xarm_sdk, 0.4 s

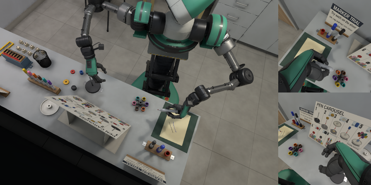R 352 -367 202, -16 48 -87, 98 -6 -21, 34, tips 14 22 124, 24 71 125, 7 72 125, -10 40 66, -21 39 60. L 479 36 166, -19 -76 -62, -70 -34 63, 11, tips 15 -34 124, 24 -60 125, 6 -60 125, -10 -42 58, -22 -41 52. Base. Camera 848 -139 1072, -44 -1 -90, -16 98 7
right.set_servo_cartesian([352.4, -366.9, 201.6, -166.2, -27.0, 79.9])
right.set_gripper_position(304)
right.move_thumb(14.5, 22.2, 124.0)
right.move_index(24.2, 71.3, 125.5)
right.move_middle(6.6, 71.6, 125.0)
right.move_ring(-9.8, 40.3, 65.8)
right.move_little(-21.5, 39.4, 59.5)
left.set_servo_cartesian([479.1, 35.6, 165.8, 134.8, -28.0, -38.8])
left.set_gripper_position(100)
left.move_thumb(15.2, -33.6, 124.2)
left.move_index(24.1, -60.1, 124.9)
left.move_middle(6.2, -59.7, 125.0)
left.move_ring(-10.4, -42.2, 57.6)
left.move_little(-21.8, -40.7, 52.5)
base.move(0.0, 0.0, 0.0)

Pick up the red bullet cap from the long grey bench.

right.set_servo_cartesian([297.8, -440.9, 169.6, -175.0, -15.3, 98.0])
right.set_gripper_position(306)
right.move_thumb(14.6, 22.0, 124.0)
right.move_index(24.2, 70.9, 125.4)
right.move_middle(6.6, 71.7, 124.9)
right.move_ring(-9.8, 40.3, 65.3)
right.move_little(-20.8, 39.3, 58.9)
left.set_servo_cartesian([473.5, 81.3, 153.1, 160.4, -15.8, -56.5])
left.set_gripper_position(0)
left.move_thumb(15.3, -39.4, 122.7)
left.move_index(23.2, -57.9, 124.2)
left.move_middle(6.0, -57.3, 124.0)
left.move_ring(-10.6, -42.6, 58.1)
left.move_little(-21.4, -40.7, 52.5)
base.move(0.0, 0.1, 0.0)
